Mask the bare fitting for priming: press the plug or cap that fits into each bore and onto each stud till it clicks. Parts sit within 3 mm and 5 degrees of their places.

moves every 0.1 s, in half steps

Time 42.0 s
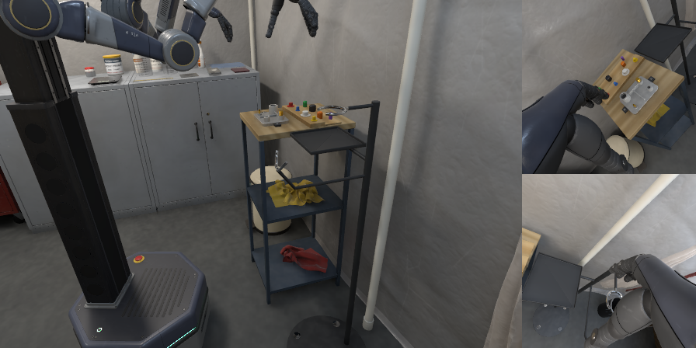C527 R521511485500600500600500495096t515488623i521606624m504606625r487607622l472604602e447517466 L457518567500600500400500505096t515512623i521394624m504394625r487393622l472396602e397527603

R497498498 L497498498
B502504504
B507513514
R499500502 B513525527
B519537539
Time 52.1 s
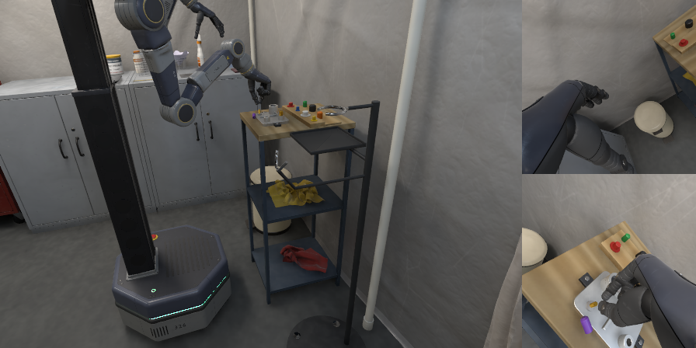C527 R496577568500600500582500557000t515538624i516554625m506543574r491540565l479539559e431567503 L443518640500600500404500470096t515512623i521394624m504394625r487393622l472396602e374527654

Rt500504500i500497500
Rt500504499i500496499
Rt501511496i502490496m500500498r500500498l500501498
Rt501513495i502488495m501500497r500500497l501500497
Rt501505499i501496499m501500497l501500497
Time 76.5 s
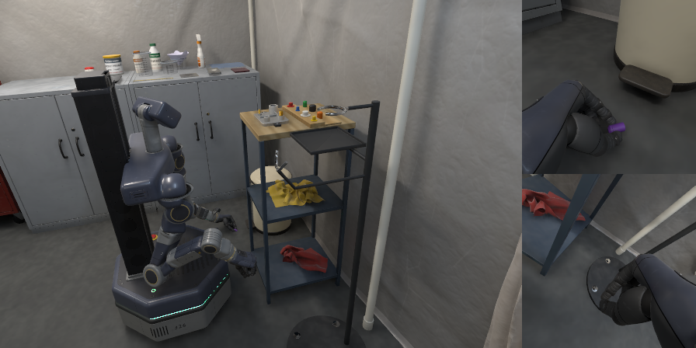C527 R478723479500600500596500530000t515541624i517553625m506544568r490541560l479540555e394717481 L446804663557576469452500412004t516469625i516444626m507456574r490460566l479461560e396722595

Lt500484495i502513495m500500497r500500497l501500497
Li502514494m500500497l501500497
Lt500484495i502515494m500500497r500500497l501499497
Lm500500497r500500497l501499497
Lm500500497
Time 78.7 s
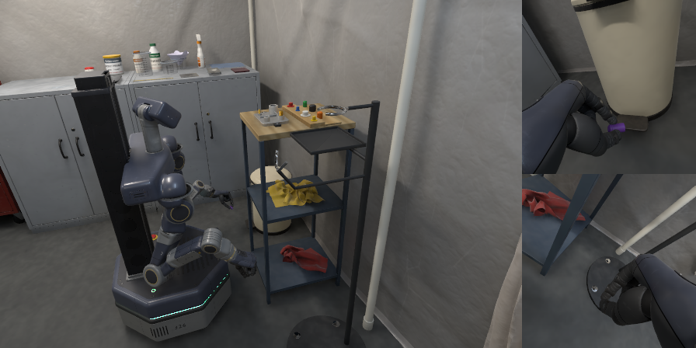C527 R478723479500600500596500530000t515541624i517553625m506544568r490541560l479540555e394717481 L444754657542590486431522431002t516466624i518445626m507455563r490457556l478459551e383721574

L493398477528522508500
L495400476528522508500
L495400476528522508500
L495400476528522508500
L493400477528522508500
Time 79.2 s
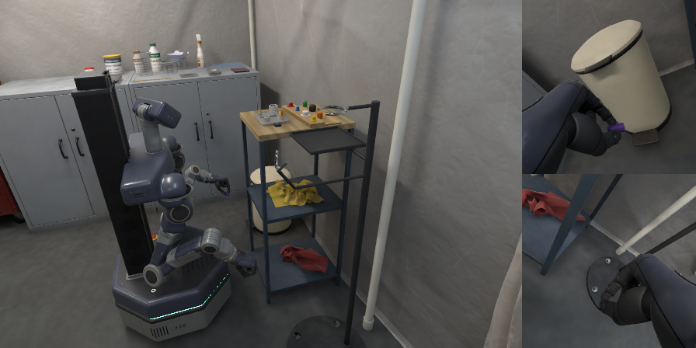C527 R478723479500600500596500530000t515541624i517553625m506544568r490541560l479540555e394717481 L443729651534594502418531452002t515466624i516445626m507455563r490457556l478459551e382721574

L494412478525520507500
L496426480521516506500
L495442485517512504500
L496458490511508504500
L499478496504506502500t503487496i502513495
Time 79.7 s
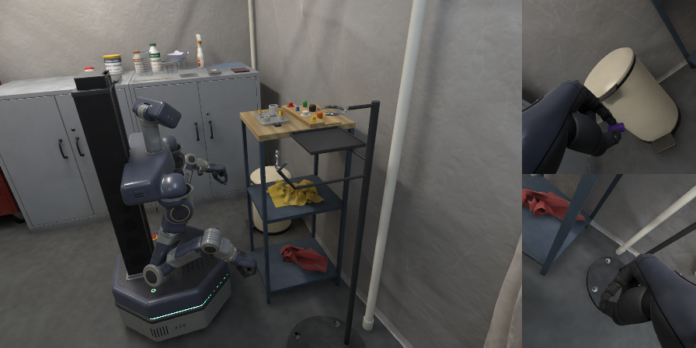C527 R478723479500600500596500530000t515541624i517553625m506544568r490541560l479540555e394717481 L441707646529594518410533473002t515466624i516445626m507455563r490457556l478459551e388722582

Lt502492498i501508497
Lt502493498i501507498m500500501
Lr500500501l501500501
Lm500501502
Lr500501501
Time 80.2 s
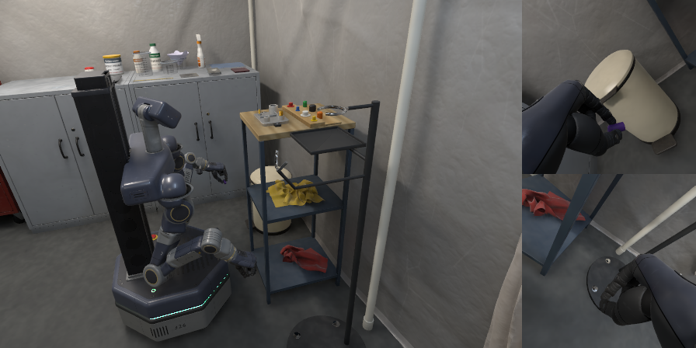C527 R478723479500600500596500530000t515541624i517553625m506544568r490541560l479540555e394717481 L441706646530594517409533474003t517467625i516444626m507455564r490457557l478459552e389722583

hold
L501500502
hold
hold
hold
R500498500 L500498500
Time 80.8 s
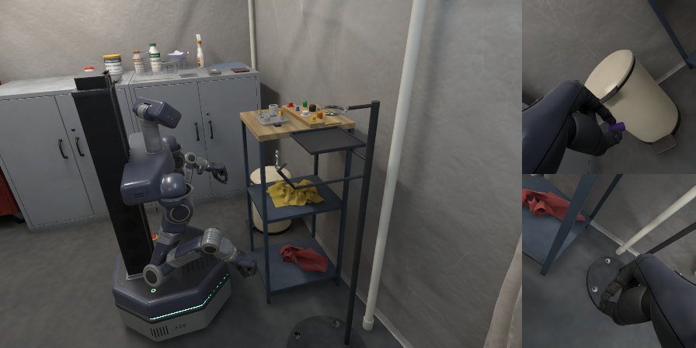C527 R478723479500600500596500530000t515541624i517553625m506544568r490541560l479540555e394717481 L441707647530594517409533474002t517467625i516444626m507456565r490458557l478459552e389722584

R500494500e503496500 L500492500e499494498
R499486498e502488499 L500486500e497486497
R499480498e499480498 L498480501e497480497
R500476500e499474498 L497474500t499493498l500500501e497474497
R500470500e499468498 L499468498e497468497
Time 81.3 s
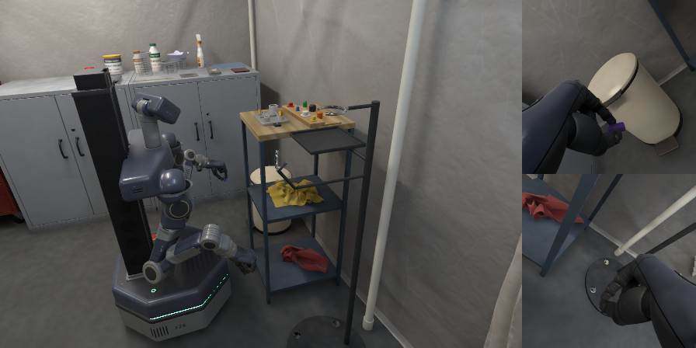C527 R478718479500600500596500530000t515541624i517553625m506544568r490541560l479540555e394713481 L441701647530594517409533474002t516467624i516444626m507456565r490458557l478459552e389718584

R500462500e500462500 L500462500e500462497
R498456501e503460500 L500458500e500458500
R500452500e510462502 L500452500e504460505
R499450498e515466505 L498448501e507460508
R499452498e510464502 L500452500e504460505
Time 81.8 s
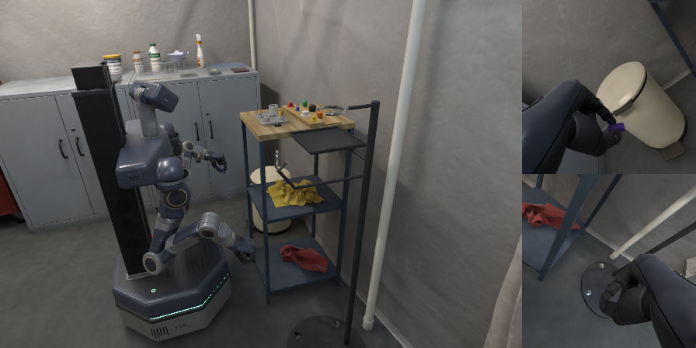C527 R478705479500600500596500529000t515541624i517553625m506544568r490541560l479540555e396703482 L441688647530594517410534474002t516467624i516444626m507456565r490458557l478459553e390707585

R500456500e506462500 L499456498e503460500
R500460500e503460500 L499458498e500460497
R500460500e500460500 L500460500e499460498
R498460501e502460499 L498460501e499460498
R498462501e499460498 L500462500e499460496
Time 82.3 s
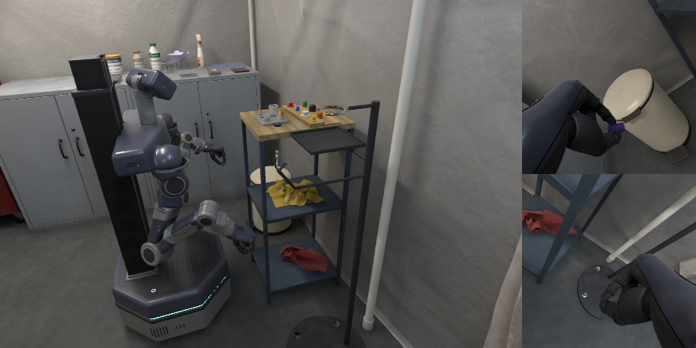C527 R478693479500600500596500530000t515541624i517553625m506544568r490541560l479540555e396692482 L441677647530594517409533474002t516467624i516444626m507456565r490458557l478459553e391696586

R499460498i500498499e502460499 L500460500e500460497
R499460498e499460498 L500460500e497460497
R500458500500500500500e502460499 L497458500e499460498
R500460500e499460498 L497458500e500460497
R500458500e503460500 L502456499t501493498i501509497e502460499
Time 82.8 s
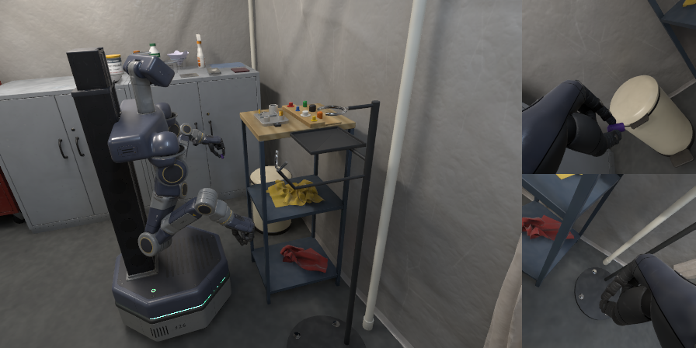C527 R478682479500600500596500530000t515541624i517553625m506544568r490541560l479540555e396680482 L441666647530594517409533474002t516467624i516444626m507456565r490458557l478459553e391685586

R499458498e500460500 L500458500e500460497
R499460498e496458498 L498460501e497458497
R497458500e499458498 L499458498e499458498
R498458501e500460500 L499458498e500460497
R500460500e500460500 L500460500e500460497
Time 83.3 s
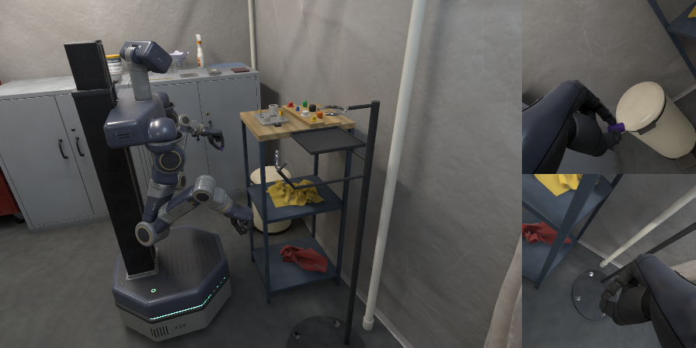C527 R478671479500600500596500530000t515541624i517553625m506544568r490541560l479540555e396669482 L441654647530594517409533474002t516467625i516444626m507456565r490458557l478459553e391673586

R499462498i501497499e497458500 L498460501e497460497
R500458500e500460500 L497458500e499460498
R500458500e502460499 L499458498e500460497
R500458500e503460500 L502456499e500460500
R499460498e499458498 L500458500e499460498
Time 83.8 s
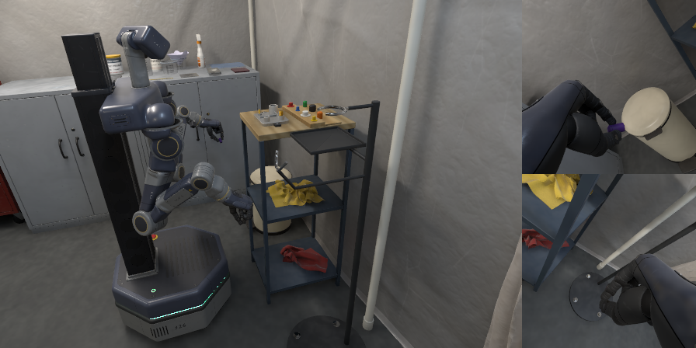C527 R478659479500600500596500529000t515541624i517553625m506544568r490541560l479540555e396657482 L441643647530594517409533474002t516467625i516444626m507456565r490458557l478459553e391662586

R499458498e500460500 L498458501e500460497
R497456500e503460500 L499458498e502460499
R500460500e499460498 L499460498e499460498
R500460500e499460498 L498460501e499460498
R499460498e500458500 L498460501e499460498
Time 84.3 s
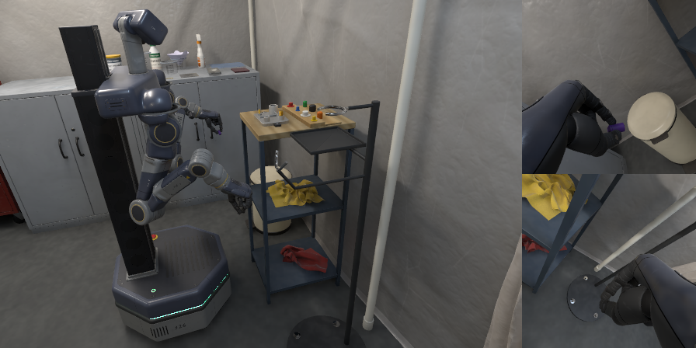C527 R478648479500600500596500530000t515541624i517553625m506544568r490541560l479540555e396646482 L441632647530594517409533474002t516467625i516444626m507456565r490458557l478459553e391650586

R499460498e497458500 L499460498e499460496
R498460501e500460500 L499458498e500460497
R498458501e503460500 L500456500e500460500
R500458500e500460500 L498458501e499460498
R499458498e500458500 L499458498e500458497
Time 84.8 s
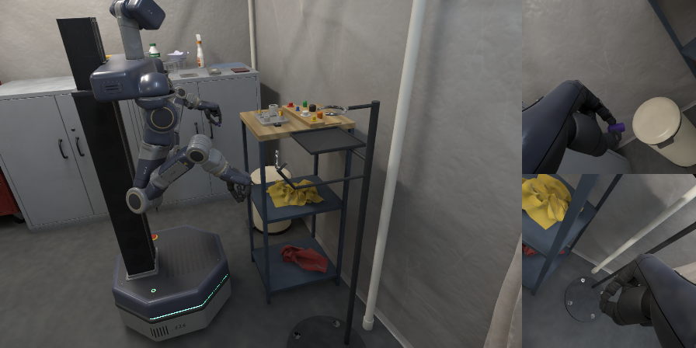C527 R478638479500600500596500529000t515541624i517553625m506544568r490541560l479540555e396635482 L441621647530594517409533474002t516467625i516444626m507456565r490458557l478459553e391639586

R499458498e500458500 L499458498e500458497
R499458498e499458498 L500458500e497458497
R498460501e495456497 L498460501e496458495
R498464501e489454496 L497464500e495458491
R499470498i500497499e485454495 L499470498e491460487
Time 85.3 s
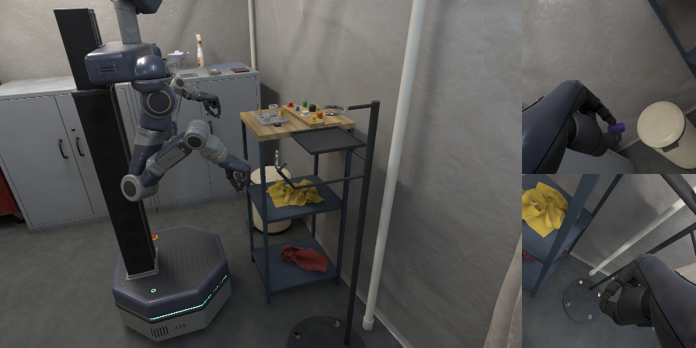C527 R478627479500600500596500530000t515541624i517553625m506544568r490541560l479540555e395622481 L441611647530594517409533474002t516467625i516444626m507456565r490458557l478459553e390627585

R499478498e490466495 L499476498e495470491
R499484498e499482498 L500482500e497482497
R497490500e503492500 L500488500e500492500
R500494500
hold
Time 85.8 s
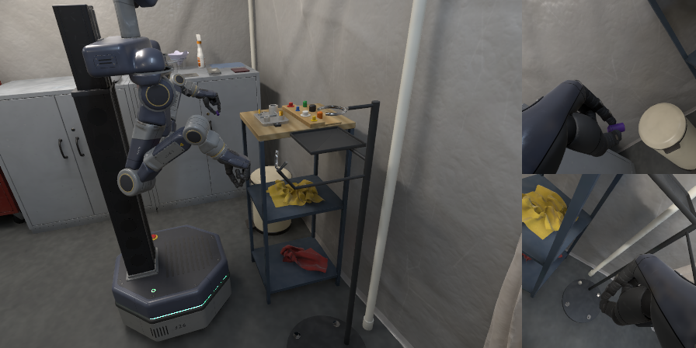C527 R478623479500600500596500529000t515541624i517553625m506544568r490541560l479540555e394617481 L441607647530594517409533474002t516467625i516444626m507456565r490458557l478459553e389622584

hold
R497498500
R497494500e500496500 L499494498
R499484498e501486502 L499484498e497486497
R500472500e502472499 L499472498e497472497
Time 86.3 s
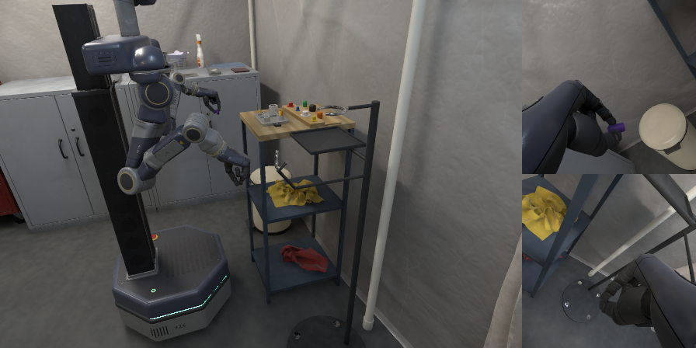C527 R478621479500600500596500530000t515541624i517553625m506544568r490541560l479540555e394616481 L441604647530594517409533474002t516467625i516444626m507456565r490458557l478459553e389621584

R500460500e503464500 L498460501e500462500
R499450498e511464504 L498450501e504458507
R499446498e515464505 L499446498e505458509
R498452501e511462504 L499450498e504458505
R500456500e503460500 L499456498e500458500
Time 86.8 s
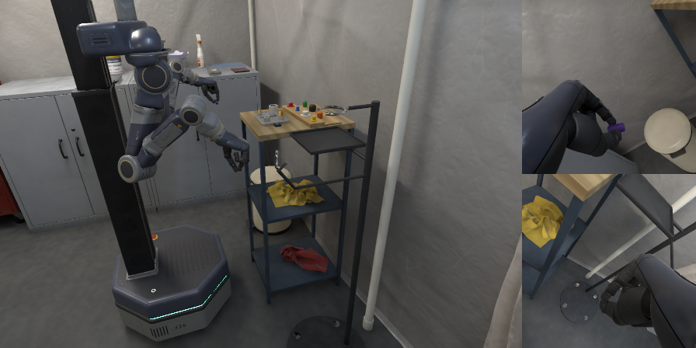C527 R478607479500600500596500529000t515541624i517553625m506544568r490541560l479540555e396606482 L441591647530594517409533474002t516467625i516444626m507456565r490458557l478459553e390610586

R499460498i500496499e497458497 L500460500e499458496
R497458500e499458498 L498458501e500458497
R497456500e501460502 L499456498e500458500
R500458500e501460502 L499458498e499460498
R500460500i501497499e500460500 L497458500e499460498
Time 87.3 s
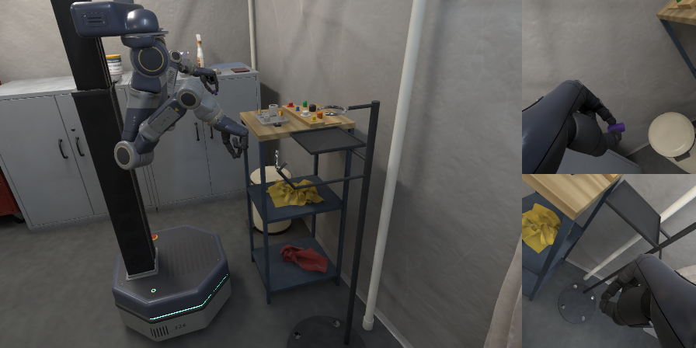C527 R478597479500600500596500529000t515541624i516552625m506544568r490541560l479540555e396594482 L441581647530594517409533474002t516467625i516444626m507456565r490458557l478459553e390598586

R499460498e497458497 L497460500e499460496
R499464498e490456495 L500464500e496458490
R497474500e481454493 L500474500e491462484
R497488500e486474496 L497486500
Re497494500
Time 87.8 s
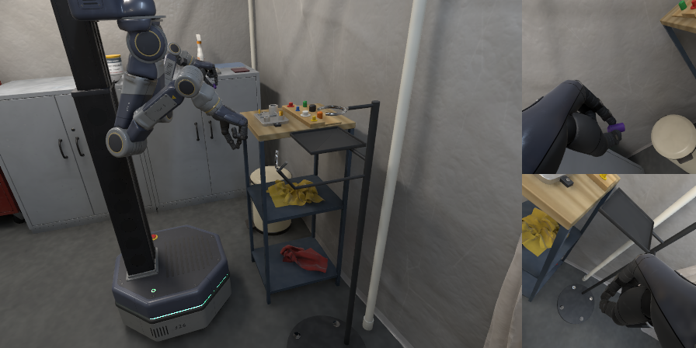C527 R478589479500600500596500530000t515541624i517553625m506544568r490541560l479540555e394583481 L441573647530594517409533474002t516467625i516444626m507456565r490458557l478459553e389588584

hold
L500498500
hold
hold
L508498493503502500500
L518496487506504500500
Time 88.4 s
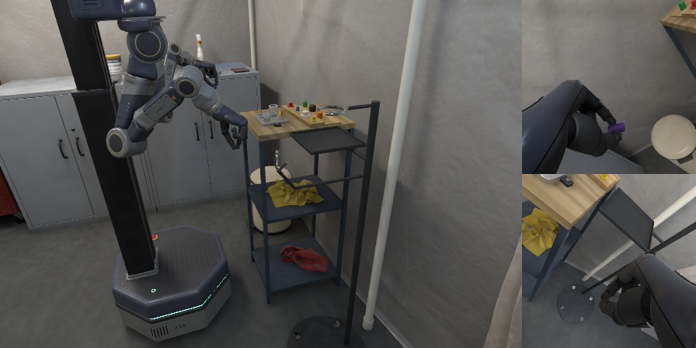C527 R478589479500600500596500529000t515541624i517553625m506544568r490541560l479540555e394583481 L442573646530594518409533475002t516467625i516444626m507456565r490458557l478459553e389589583

L532492475511508501500
L546490465515512503500
L563488456520514504500
L577486449524518506500
L581486440525520505500
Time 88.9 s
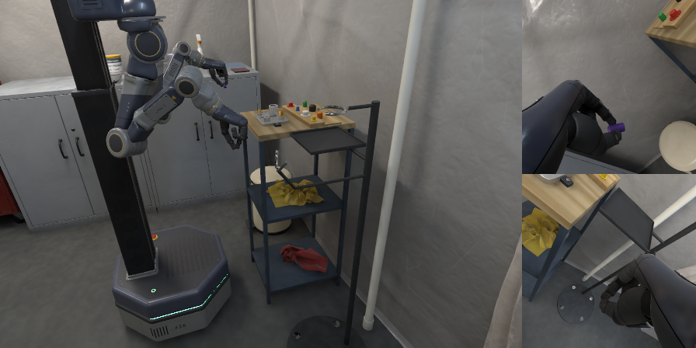C527 R478589479500600500596500529000t515541624i517553625m506544568r490541560l479540555e394583481 L457570637529591529406533491002t516467625i516444626m507456565r490458557l478459553e386588583

L578488437525520505500t502492498
L573488431525520505500t501493498l501500500
L566490427525520505500t501493498
L558492420525520505500
L552494413525522505500
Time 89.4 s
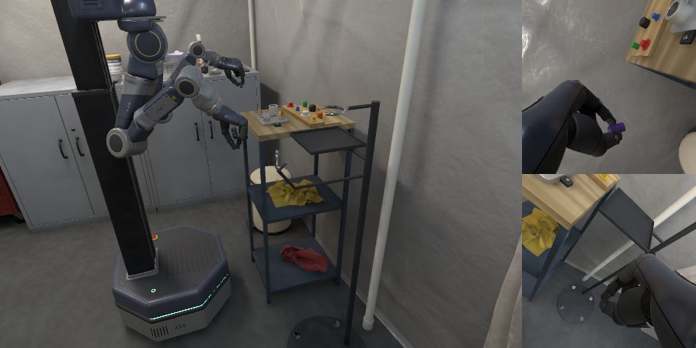C527 R478589479500600500596500529000t515541624i517553625m506544568r490541560l479540555e394583481 L477567618531584545405526517003t516467625i516444626m507456565r490458557l478459553e389589589

L543498409525522505500
L536500408525520505500
L531500404525520505500
L530500403525520505500
L527502403524520506500
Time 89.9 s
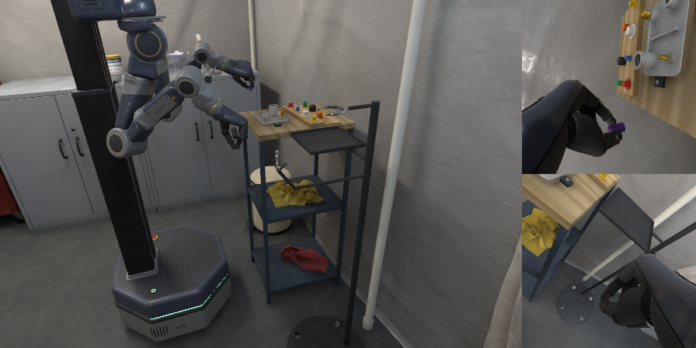C527 R478589479500600500596500529000t515541624i517553625m506544568r490541560l479540555e394583481 L488567592537573557410514541003t517467625i516444626m507456565r490458557l478459553e398588594

L527504403524520506500
L527510405520516504500
L526516411513510502500
L519530436506506500500
L510542465
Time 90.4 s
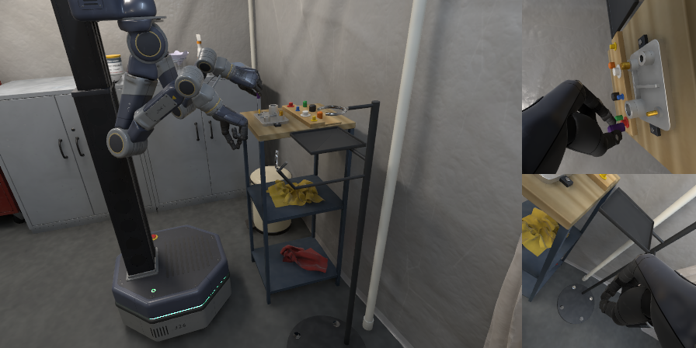C527 R478589479500600500596500529000t515541624i517553625m506544568r490541560l479540555e394583481 L496571568542565564415504553003t516467625i516444626m507456565r490458557l478459553e412585593

L501542486
L497530497
L497516503
hold
L498500501
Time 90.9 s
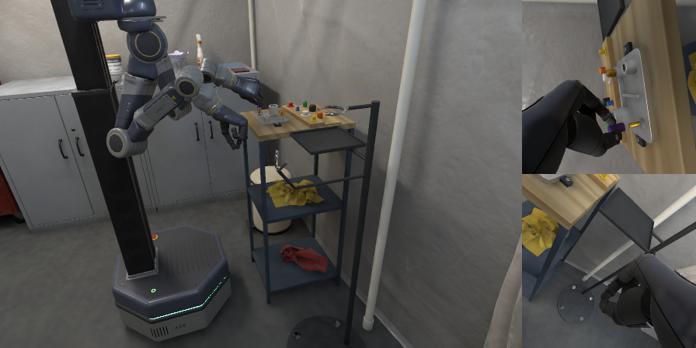C527 R478589479500600500596500529000t515541624i517553625m506544568r490541560l479540555e394583481 L496578566543565563415504553003t517467625i516444626m507456565r490458557l478459553e407587593

hold
hold
hold
Ri500498499
L496498501
Rt501502499
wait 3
Rt500503499 L497500500
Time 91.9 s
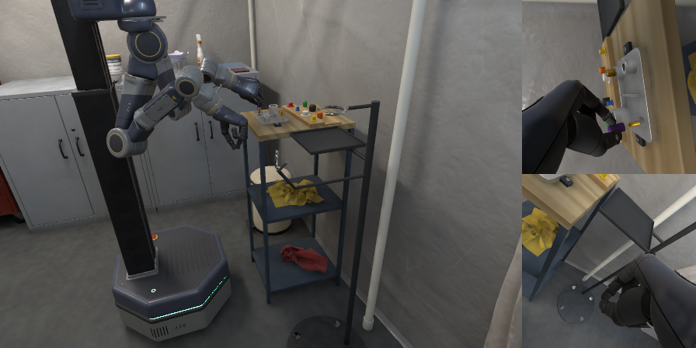C527 R478589479500600500596500529000t515541623i517553625m506544568r490541560l479540555e394583481 L496578566543565563415504553003t516467625i516444626m507456565r490458557l478459553e407587593

L496502498
L496504498
Ri501497499 L496508498
L497510500
L498508501
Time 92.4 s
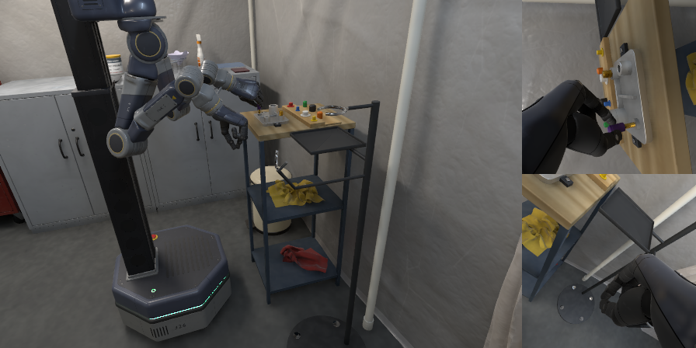C527 R478589479500600500596500529000t515541623i517553625m506544568r490541560l479540555e394583481 L496580566543565563415504553003t517467625i516444626m507456565r490458557l478459553e405587593

L498508501
L497510500
L497510500
Rt500500501i499500501m500499506r500499506l500499505 L498508501
L498508501
